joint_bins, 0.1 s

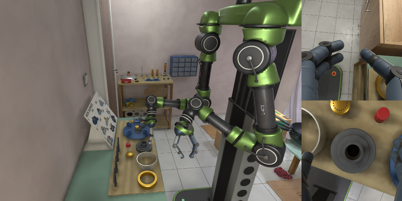R joints 2 -8 105 46 -96 60, 463 -129 99, 37 18 -91, 42 -91 0, 126, tips 0 -73 146, 12 72 147, -12 72 147. L joints -47 -26 137 124 98 16, 292 220 241, 0 67 -74, 100 0 0, 26, tips 0 22 145, 12 -21 146, -12 -21 146. Torso joints 732. Base. Camera 519 831 784, -9 -91 -40, -99 10 0

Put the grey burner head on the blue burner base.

128 128 128 128 128 128 255 128 128 128 128 128 128 128 128 128 128 128 128 128 128 128 53 128 128 128 128 128 128 128 128 128 127 128 128 128
